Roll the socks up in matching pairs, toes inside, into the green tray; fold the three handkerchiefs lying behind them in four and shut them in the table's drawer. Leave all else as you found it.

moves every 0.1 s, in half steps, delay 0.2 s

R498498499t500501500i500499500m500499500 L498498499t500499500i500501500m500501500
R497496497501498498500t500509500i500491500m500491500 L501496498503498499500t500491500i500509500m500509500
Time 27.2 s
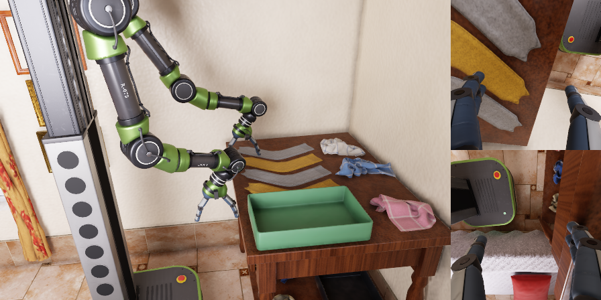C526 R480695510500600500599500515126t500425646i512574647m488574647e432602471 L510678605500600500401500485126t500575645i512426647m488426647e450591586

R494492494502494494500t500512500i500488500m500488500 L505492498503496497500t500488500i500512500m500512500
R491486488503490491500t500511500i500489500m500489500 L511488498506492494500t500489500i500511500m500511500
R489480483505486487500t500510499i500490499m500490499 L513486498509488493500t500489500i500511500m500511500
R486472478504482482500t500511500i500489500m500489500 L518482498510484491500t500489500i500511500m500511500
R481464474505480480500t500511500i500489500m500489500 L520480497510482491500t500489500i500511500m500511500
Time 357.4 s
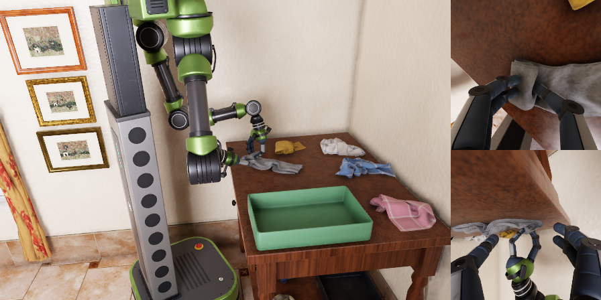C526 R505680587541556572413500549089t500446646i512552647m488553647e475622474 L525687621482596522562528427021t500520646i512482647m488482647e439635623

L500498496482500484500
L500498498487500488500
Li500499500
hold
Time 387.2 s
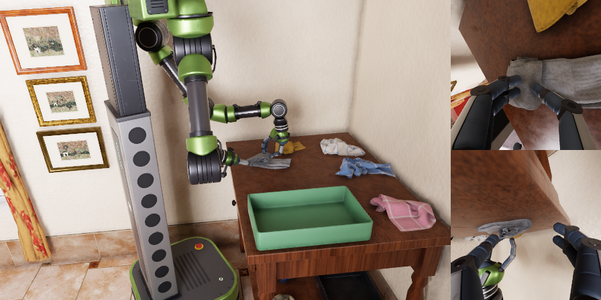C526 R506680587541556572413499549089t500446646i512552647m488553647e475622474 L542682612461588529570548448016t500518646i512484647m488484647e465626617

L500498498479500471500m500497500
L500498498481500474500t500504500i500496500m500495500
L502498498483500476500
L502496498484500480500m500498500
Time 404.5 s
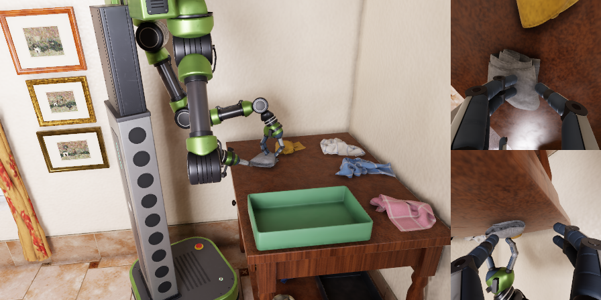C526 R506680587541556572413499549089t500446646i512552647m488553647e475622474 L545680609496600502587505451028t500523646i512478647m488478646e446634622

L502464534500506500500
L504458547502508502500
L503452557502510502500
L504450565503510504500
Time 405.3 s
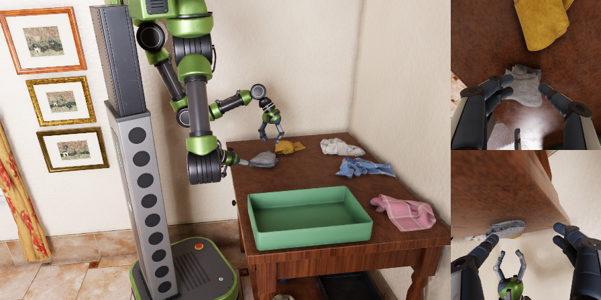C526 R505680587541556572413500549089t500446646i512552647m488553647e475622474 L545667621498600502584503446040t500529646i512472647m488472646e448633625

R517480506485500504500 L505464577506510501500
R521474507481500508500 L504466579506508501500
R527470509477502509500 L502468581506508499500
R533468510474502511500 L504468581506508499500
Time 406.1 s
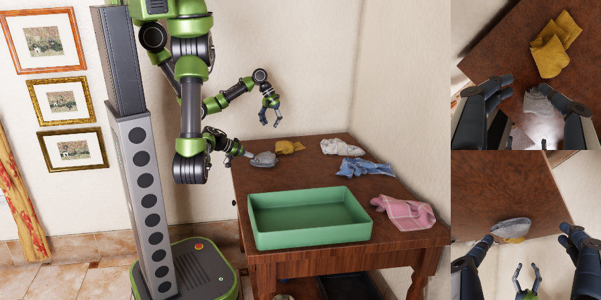C526 R512675589537570561413502550107t500437646i512562647m488561647e464625479 L547657645497600507578507438040t500529646i512472647m488472646e457629633

R536484517470502512500 L504486567504506498500
R536488518470502512500 L501490555
R538492521472502513500 L500494534502504500500
R537496525472502513500 L500496518502502500500
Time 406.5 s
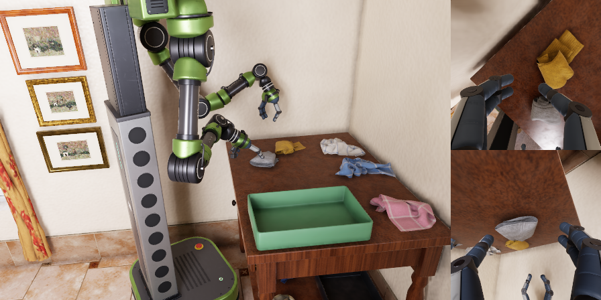C526 R517672591532581549414504550107t500437646i512562647m488561647e460630490 L548654657498600510576508435040t500529646i512472647m488472646e460627637

R539500531472502513500
R538504537472504515500 L498498500
R537506543472504515500
R537508547472504515500
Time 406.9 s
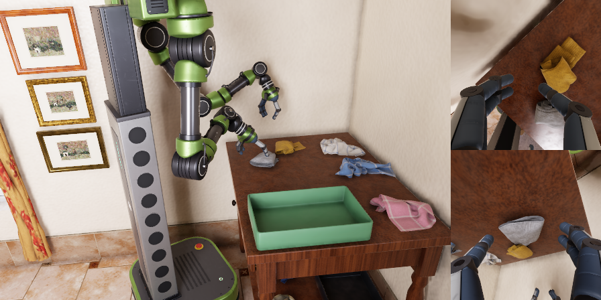C526 R523671594527589536414506550107t500437646i512562647m488561647e462634504 L549653662498599510575508434040t500529646i512472647m488472646e461627639

R536510551472504515500
R534514551472504515500
R532516550472502515500
R529518546474502515500
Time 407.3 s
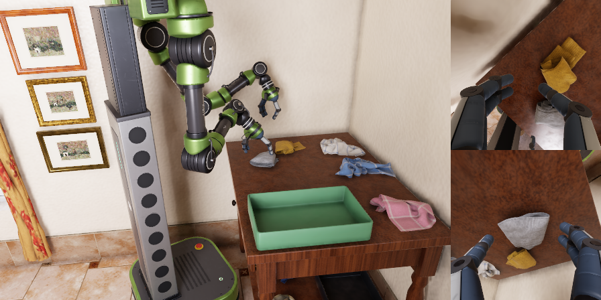C526 R529673601520596521414506551107t500437646i512562647m488561647e468637521 L549653662498599511575509434040t500529646i512472647m488472646e461627639

R525520541474502515500
R520522533476502513500
R515522526480502512500
R512520520485502508500
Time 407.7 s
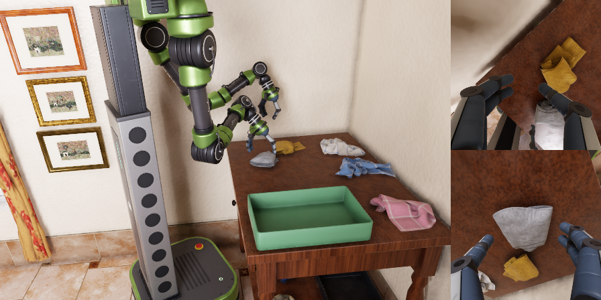C526 R534676608512599507415507552107t500437646i512562647m488561647e475637536 L549653662498599511575509434040t500529646i512472647m488472646e461627639

R507514511
hold
hold
hold
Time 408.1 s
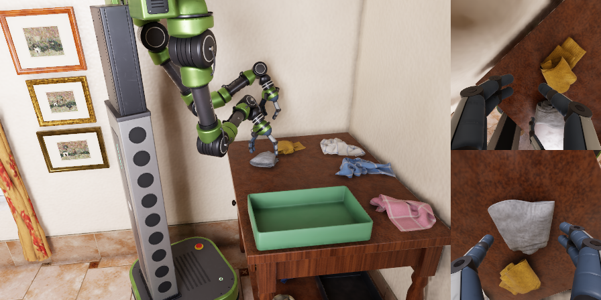C526 R536680612507600497415507552107t500437646i512562647m488561647e480635545 L549653662498599511575508434040t500529646i512472647m488472646e461627639

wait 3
L500498498
hold
hold
R506516501498500500500
R514532504
R514546504 L498498498
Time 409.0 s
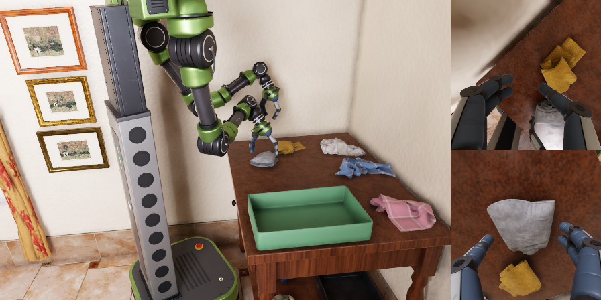C526 R536680612507600497415507552107t500437646i512562647m488561647e480635545 L549653662498599511575508434040t500529646i512472647m488472646e461627639

R510548501
R504544498t500504500i500497500m500497500
R500534498502500502500t500502500m500498500
Rt500507501i500495501m500495501
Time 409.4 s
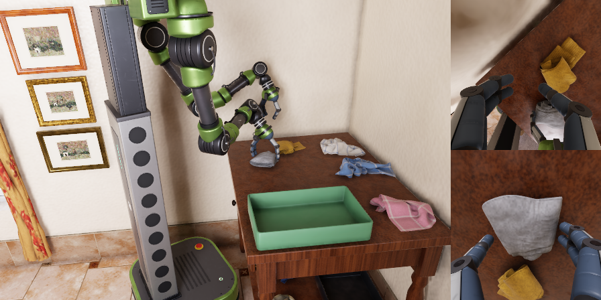C526 R538686612507600496415508552107t500437646i512562647m488561647e481634547 L549653662498599511575508434040t500529646i512472647m488472646e461627639

R498510498t500516501i500487501m500487501
R498504500500500500500t500501500i500499500m500499500
Rt500509500i500492500m500493500
Rt500520498i500483499m500484499
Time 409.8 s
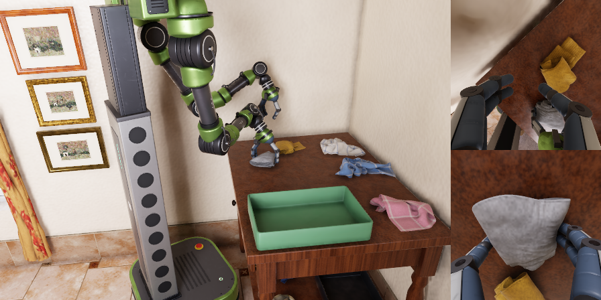C526 R538690612505600496415507552094t500445647i512556648m488556648e481634547 L549653662498599511575508434040t500529646i512472647m488472646e461627639

R500498498500500498500t500532495i500474498m500475498
R500498498t500529494i500475497m500475497
Rt500520494i500481496m500481496
Rt500502499i500495499m500495499
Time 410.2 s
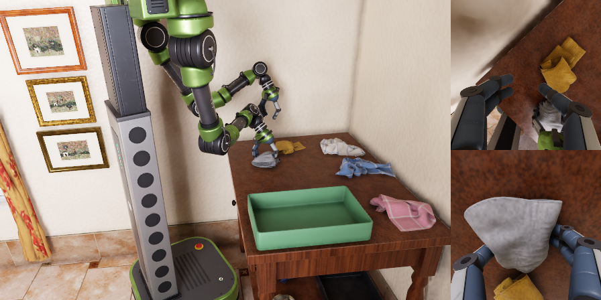C526 R538690612506600496415507552057t500465645i512540647m488540647e481634547 L549653662498599511575508434040t500529646i512472647m488472646e461627639

Rt500492503i500502501m500502501
R498500500498500498500t500477505i500516503m500516503
Rt500488504i500506502m500506502
Rt500486502i500511501m500511501
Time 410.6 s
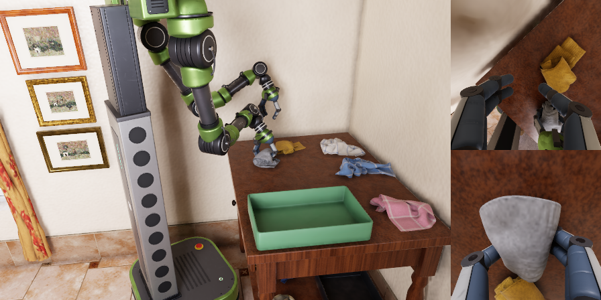C526 R538690612506600496415507552031t500478642i512526645m488526645e481634546 L549653662498599511575508434040t500529646i512472647m488472646e461627639

Rt500496500i500503500m500503500
Rt500494500i500506500m500506500
Rt500499500i500501500m500501500
hold
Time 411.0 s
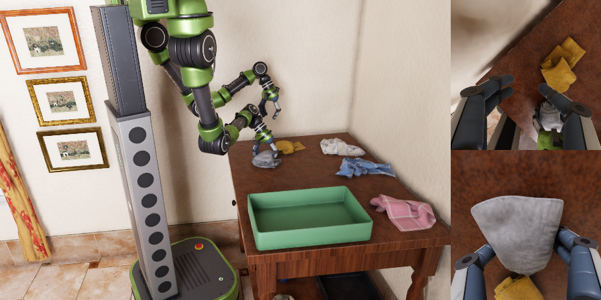C526 R538690612507600495415509552060t500461646i512538647m488538647e481634547 L549653662498599511575508434040t500529646i512472647m488472646e461627639

R498500498500500498500t500503500i500497500m500497500
Rt500509498i500493499m500493499
R498500498498500498500t500520495i500485497m500485497
Rt500530490i500476494m500476494
Rt500526492i500478495m500478495
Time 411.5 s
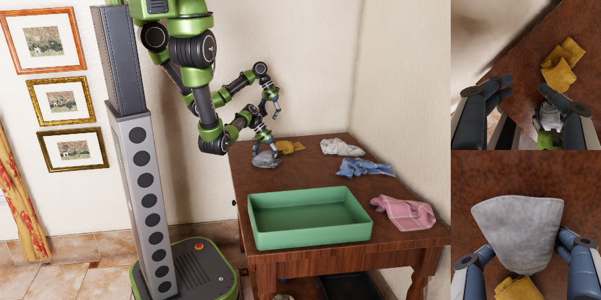C526 R538691612508600495415509552053t500465645i512535646m488535646e481634547 L549653662498599511575508434040t500529646i512472647m488472646e461627639

R498498500498500498500t500513497i500486498m500486498
Rt500503501i500494500m500494500
Rt500498503i500499501m500499501
R498500498500500498500t500491504i500507502m500506502
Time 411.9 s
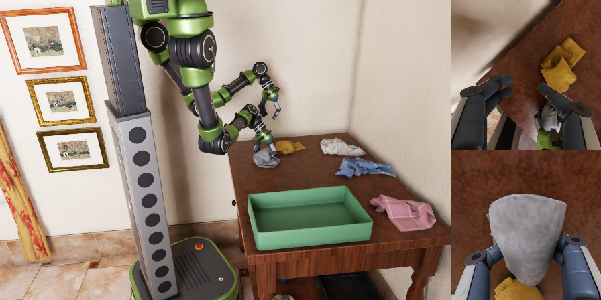C526 R538691612509599494415510552014t500486640i512517643m488517644e481634547 L549653662498599511575508434040t500529646i512472647m488472646e461627639

Rt500486504i500511502m500511502
Rt500486503i500511502m500511502
Rt500490502i500508501m500508501
Rt500496501i500504501m500503501
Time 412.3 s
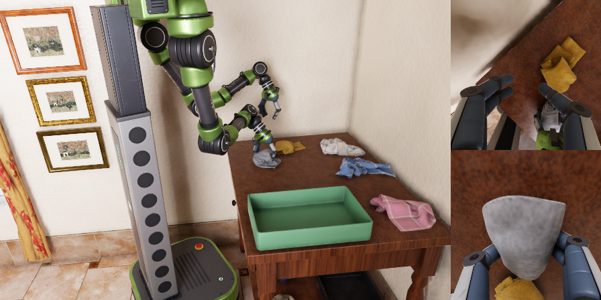C526 R538691612509599494415511552032t500475645i512524646m488524646e481634547 L549653662498599511575508434040t500529646i512472647m488472646e461627639

Ri500501500m500501500
Rt500501500
hold
hold
hold
R498498498
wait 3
Rt500501499
R500498498t500511497i500493499m500493499
R500496498t500522493i500484496m500484496
Rt500531487i500476492m500475492
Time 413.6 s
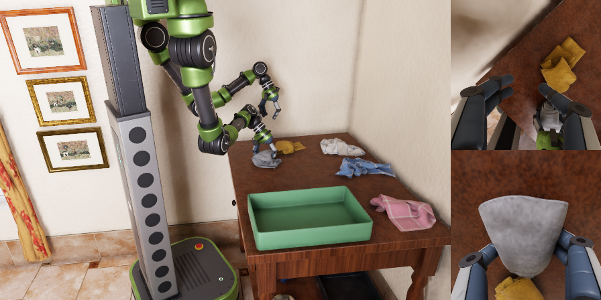C526 R538691612510599494415511552042t500470645i512529646m488529647e480634547 L549653662498599511575508434040t500529646i512472647m488472646e461627639

R498494498t500527488i500477492m500476492
Rt500518492
R498494500t500515494i500485496m500485495
R498492500t500513495i500488497m500487496
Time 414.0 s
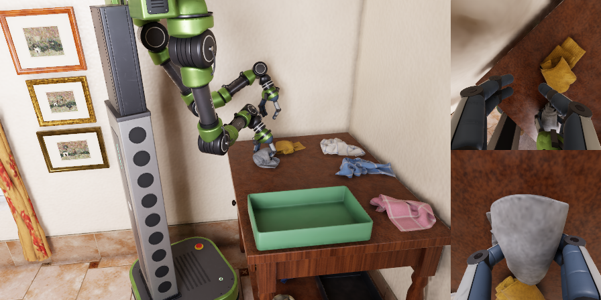C526 R538690612509599494415511552010t500489640i512516643m488516644e480634547 L549653662498599511575508434040t500529646i512472647m488472646e461627639

R498486498t500510497i500490498m500489497
R498478496t500507498i500493498m500492498
R499464494t500504499i500495499m500495499
R501452490t500502501i500497500m500497500
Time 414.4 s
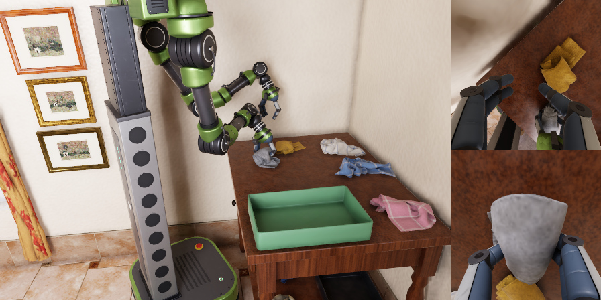C526 R538689612509599494415511552011t500487642i512516645m488516645e480634547 L549653662498599511575508434040t500529646i512472647m488472646e461627639

R502440486t500500501i500499500m500498500
R502434480t500500501i500499500m500499500
R503434474i500499500
R503440472t500500501i500500501m500499500
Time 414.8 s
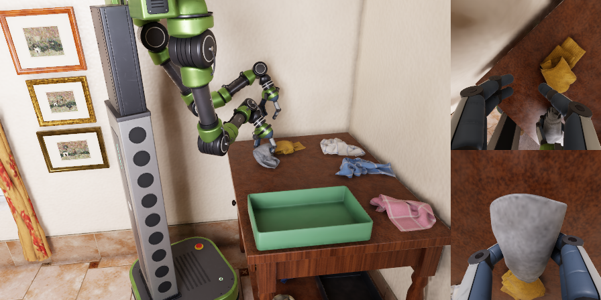C526 R538682611509599494415511552015t500485644i512517646m488517646e480635546 L549653662498599511575508434040t500529646i512472647m488472646e461627639

R503458476t500499500
R500476486m500499500
R499490492498500500500
R498496498m500499500
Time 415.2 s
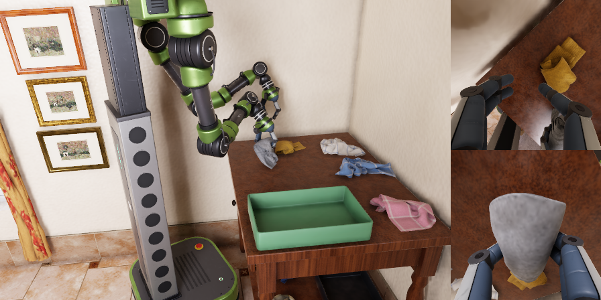C526 R539673607510599494415511552018t500483645i512518647m488518646e480635544 L549653662498599511575508434040t500529646i512472647m488472646e461627639

Rt500500501
hold
Rm500499500
hold
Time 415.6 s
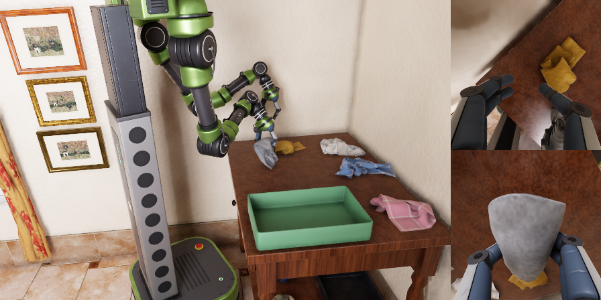C526 R539673607510599494415512552019t500482645i512518647m488518646e480635544 L549653662498599511575508434040t500529646i512472647m488472646e461627639

hold
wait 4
R501490490
R502482480500502500500
R506472468
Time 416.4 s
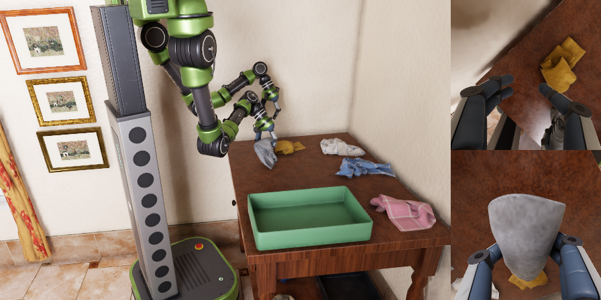C526 R539673607510599494415512552020t500481646i512518647m488518647e480635544 L549653662498599511575508434040t500529646i512472647m488472646e461627639

R507466461
R510458451500504500500
R513452443
R518448434500504500500
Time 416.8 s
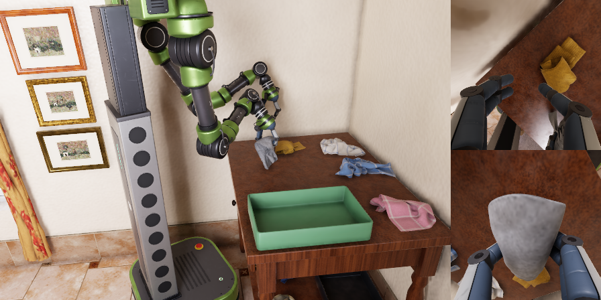C526 R540669602510599494416511552020t500481646i512518647m488518647e479635542 L549653662498599511575508434040t500529646i512472647m488472646e461627639

R521446426500504500500
R522446422500506500500
R522448420500506500500 L500498498t500495500i500505500m500504500
R524452418500506500500 L504498498500498500500t500495499i500504499m500503500
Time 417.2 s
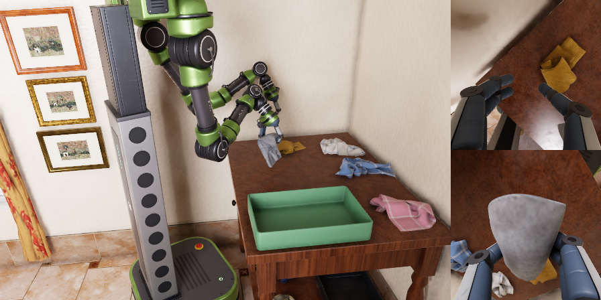C526 R543661592509599494417511554020t500481646i512518647m488518647e478636538 L549653662498599511575508434040t500529646i512472647m488472646e461627639

R526458419 L510500499500496500500t500485495i500512497m500511497
R526466417500504500500 L518500500498492500500t500496499i500503499m500502500
R526474417500504500500 L524502499498488498500t500488497i500509498m500509498
R529478415500506500500 L531504498496484498500t500505502i500497501m500498501
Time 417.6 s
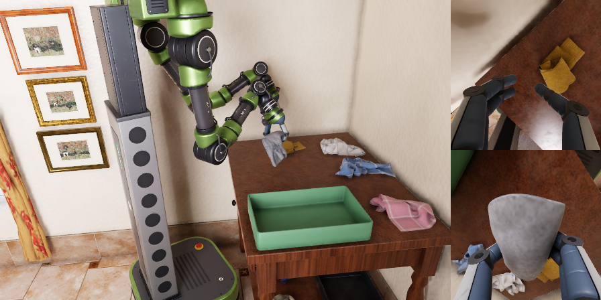C526 R547654580509599494418511557020t500481646i512518647m488518647e477637534 L550653662498599511576508435024t500520643i512479645m488479645e461626639

R529482413 L536506498496482498500m500498501
R533484413 L538510499496482498500i500495502
R533486413500504500500 L540512499496480498500
R535486412 L541514497496480498500
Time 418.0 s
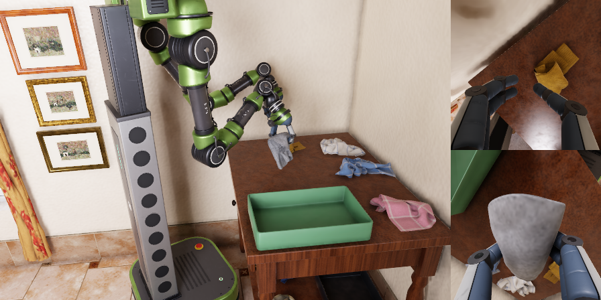C526 R552650567508599494420510559020t500481646i512518647m488518647e476637530 L555654661498600508581507441026t500522645i512479646m488479646e464625639

R537488410498504498500 L539516497496480498500
R539488410498504498500 L539518497496480498500
R539488410 L539520497496480498500
R541488410500504500500 L537522496494478497500
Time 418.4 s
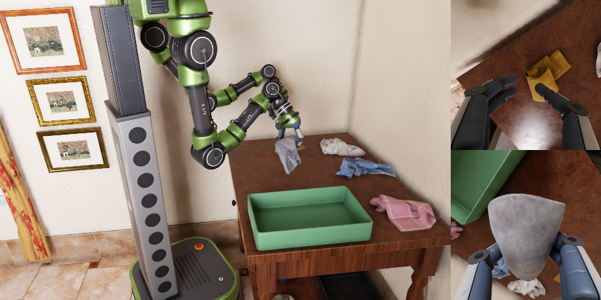C526 R558649553508599494421510560020t500481646i512518647m488518647e475637528 L561656661498600506586505450029t500524645i512477647m488478646e468623640

R541490410500504500500 L537524496495480495500
R541492410 L537524496497480496500
R541494410498504498500 L535524496496480498500
R539496410498504498500 L533526496496478498500
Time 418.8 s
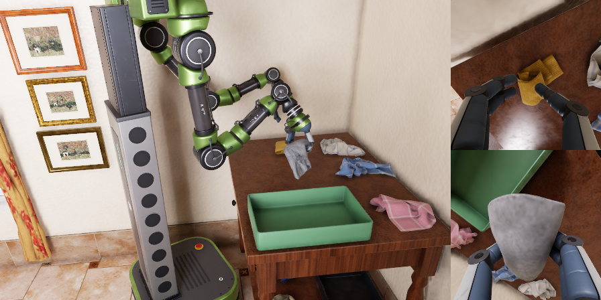C526 R564647540508600494422510562020t500481646i512518647m488518647e476637528 L567660661499600503592503460029t500524645i512477647m488478646e471621640

R539496410498504498500 L533526496496480498500
R540498406500504500500 L533528496496480498500
R542498402500504500500 L533530496498484498500
R545500397500506500500 L531534494498486498500
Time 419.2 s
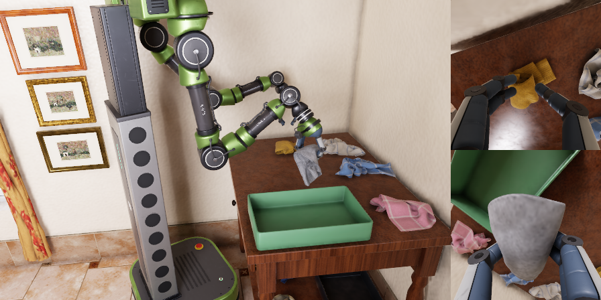C526 R571647526508599494423510563020t500481646i512518647m488518647e479637527 L573664660499600501595501470029t500524645i512477647m488478646e474619640

R547502393498506498500 L531536494500486498500
R546504391498506498500 L527542493500486498500
R545506395498506498500 L527542495500486498500
R542508402 L523540495500488500500
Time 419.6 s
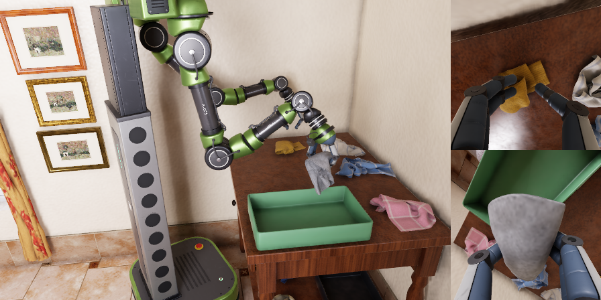C526 R578647510507600494425510565020t500481646i512518647m488518647e485636525 L578670659500600500598500478029t500524645i512477647m488478646e477616640

R537510412498506500500 L519538494500490500500
R529512429 L517530496500492500500
R522516448500506500500 L511524495
R514526467 L506514499500496498500
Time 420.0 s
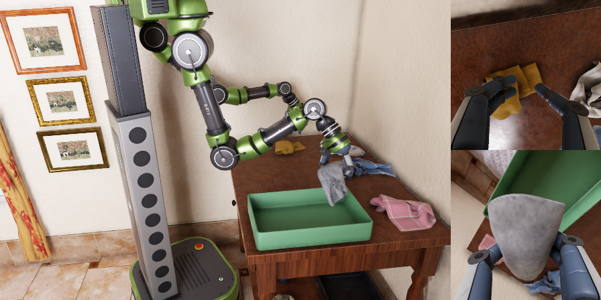C526 R585649495507599493427510567020t500481646i512518647m488518647e491635522 L582676658500600500599500485029t500524645i512477647m488478646e481613639

R508540481
R503554490
R501562494
R498558498
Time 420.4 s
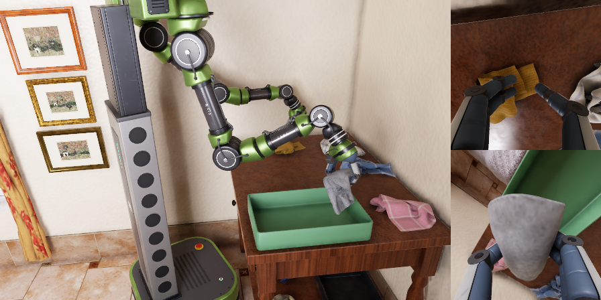C526 R588654489507600493428510569020t500481646i512518647m488518647e494634520 L584679658500600500599500487029t500524645i512477647m488478646e483612639

R498550498
R498534500
hold
hold
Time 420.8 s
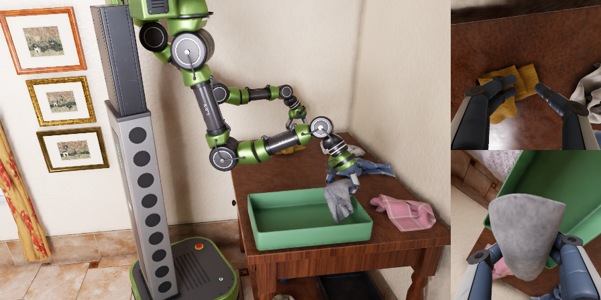C526 R588663488507600493428510569020t500481646i512518647m488518647e491635521 L584679658500600500599500487029t500524645i512477647m488478646e483612639

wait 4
R496496502
R496496503 L496498502
hold
hold
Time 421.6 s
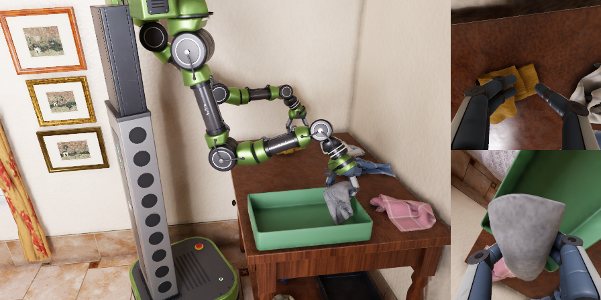C526 R588664488507599493428510569020t500481646i512518647m488518647e490635521 L584679658500600500599500487029t500524645i512477647m488478646e483612639

R498496502
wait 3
R498506502
R496514502
R496526502
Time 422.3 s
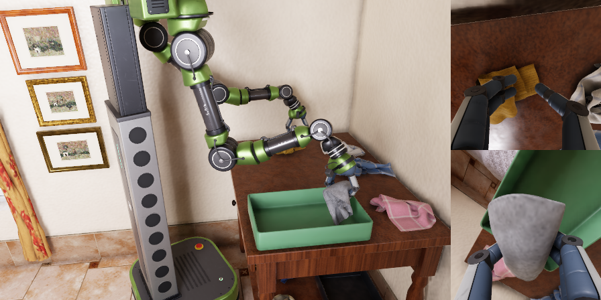C526 R588664489507600493428510569020t500481646i512518647m488518647e490635521 L584679658500600500599500487029t500524645i512477647m488478646e482612639

R494534503498498498500
R493540505
R491542507
R487542508
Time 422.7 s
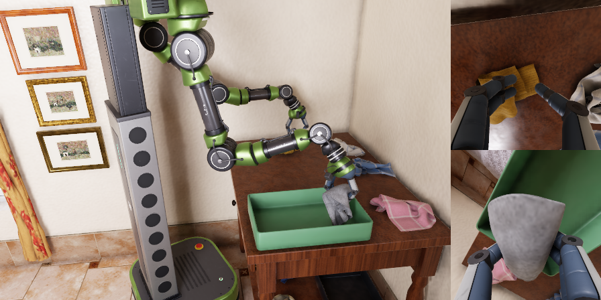C526 R588668489508599493428510568020t500481646i512518647m488518647e489635521 L584679658500600500599500487029t500524645i512477647m488478646e482612639

R483540510500498500500
R478540513500496500500
R474538515
R472536517500494500500
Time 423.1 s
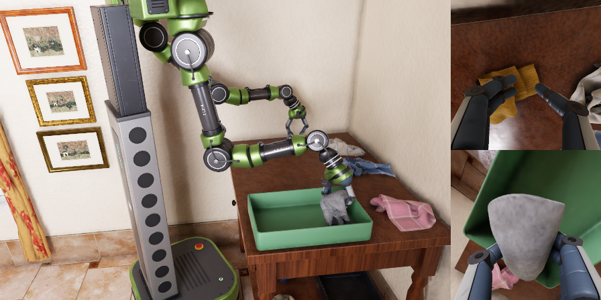C526 R586675490508599493427511568020t500481646i512518647m488518647e485636522 L584679658500600500599500487029t500524645i512477647m488478646e482612639

R472534517
R470534516500494500500
R468532516500494498500
R466532516500494498500
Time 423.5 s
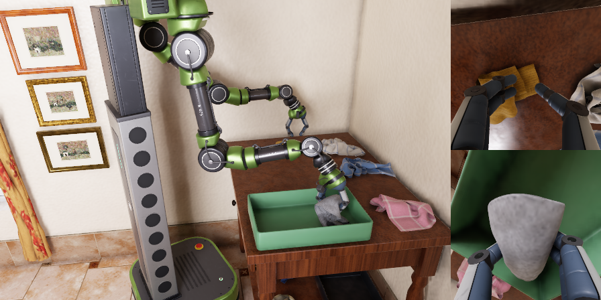C526 R582681493508599493426511566020t500481646i512518647m488518647e480637523 L584679658500600500599500487029t500524645i512477647m488478646e483612639

R468530516
R474528513500496500500
R481524510
hold
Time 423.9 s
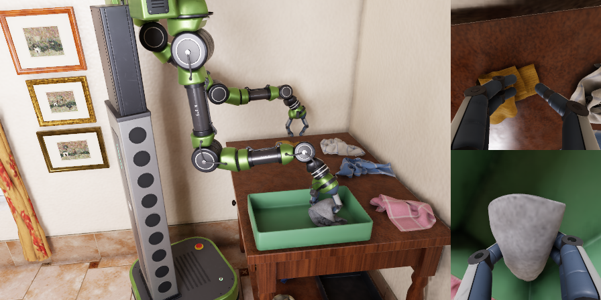C526 R578686495509599493424511564020t500481646i512518647m488518647e474637524 L584679658500600500599500487029t500524645i512477647m488478646e483612639

hold
hold
hold
hold
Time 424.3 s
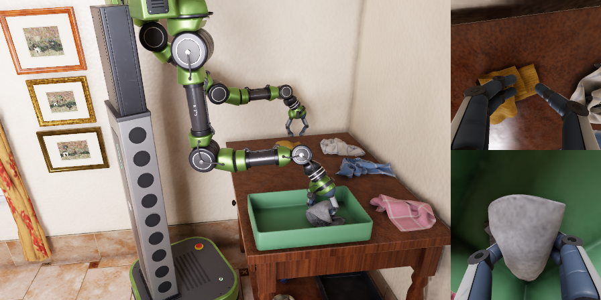C526 R576689496509599493423511563020t500481646i512518647m488518647e472637525 L584679658500600500599500487029t500524645i512477647m488478646e483612639

hold
hold
Ri500500499
Rt500498500i500502500m500502500
Rt500496500i500504500m500504500
Rt500495500i500504500m500504500
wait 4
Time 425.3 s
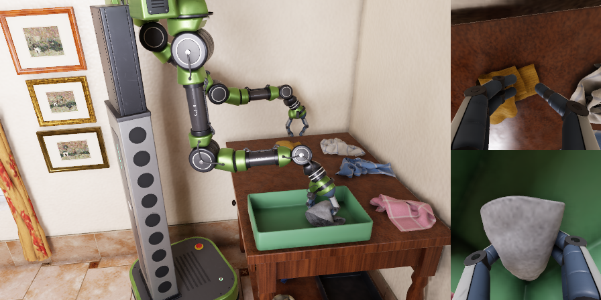C526 R576689496509599493423511563030t500476646i512523647m488523647e472637525 L584679658500600500599500487029t500524645i512477647m488478646e483612639

Rt500497500i500503500m500503500
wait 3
Rt500497500i500503500m500503500
R498498500
hold
hold
Rt500497500i500503500m500503500
R498498500
hold
hold
Rt500497500i500503500m500503500
R498498500i500503500
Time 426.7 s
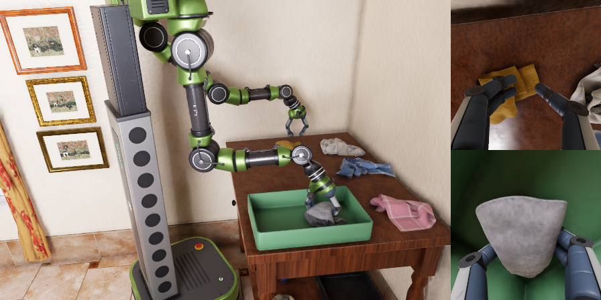C526 R576689496509599493423511563047t500467646i512531647m488531647e472637525 L584679658500600500599500487029t500524645i512477647m488478646e483612639

hold
hold
Rt500497500i500503500m500504500
Ri500503500
hold
hold
R498498500t500497500i500504500m500503500
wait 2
Ri500501500
Rt500496500i500503500m500503500
hold
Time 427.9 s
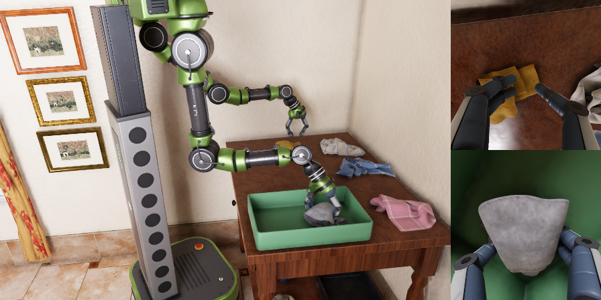C526 R576689496509599493423511563060t500461646i512538647m488538647e472637525 L584679658500600500599500487029t500524645i512477647m488478646e483612639

Rt500497500
hold
R498498500t500497500i500503500m500504500
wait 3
Rt500497500i500504500m500503500
hold
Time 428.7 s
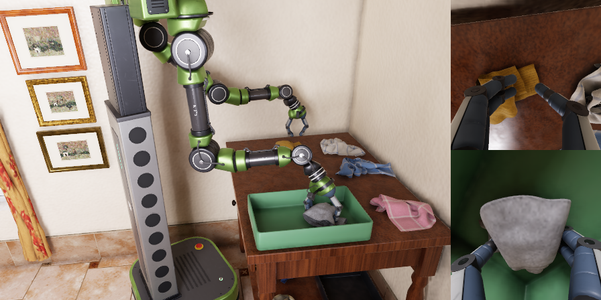C526 R576689496509599493423511563071t500455646i512543647m488544647e472637525 L584679658500600500599500487029t500524645i512477647m488478646e483612639

R498496500i500503500
Ri500501500
Rt500497500i500503500m500503500
R498498500
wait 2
